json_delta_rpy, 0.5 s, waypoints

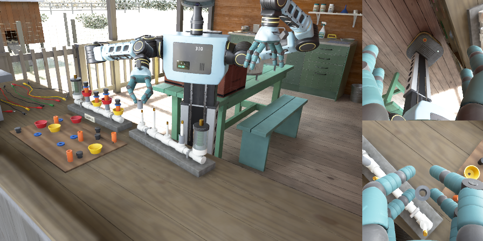R 465 -114 1098, 62 19 -76, 31 -95 1, 18, tips 18 -17 131, 19 17 131, -19 17 131, -19 -17 131. L 349 340 1254, 0 0 -100, 64 -77 0, 112, tips 19 66 131, 19 -66 131, -19 -66 131, -19 66 131. Base. Camera 1413 355 1465, -88 -27 -40, -31 95 3

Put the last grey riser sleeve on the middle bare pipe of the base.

{"right": {"position": {"x": -19.0, "y": 61.4, "z": 7.6}, "rotation": {"roll": 0.2, "pitch": 0.2, "yaw": 18.0}, "thumb": {"thumb_x": 0.0, "thumb_y": -0.6, "thumb_z": 0.5}, "index": {"index_x": 0.0, "index_y": 0.0, "index_z": 0.3}, "middle": {"middle_x": 0.0, "middle_y": -5.0, "middle_z": -1.7}, "ring": {"ring_x": 0.0, "ring_y": 4.9, "ring_z": -1.8}}, "left": {"position": {"x": 0.0, "y": -0.1, "z": 0.0}}, "base": {"forward": -0.3, "left": 0.0, "turn_left": 0.0}}
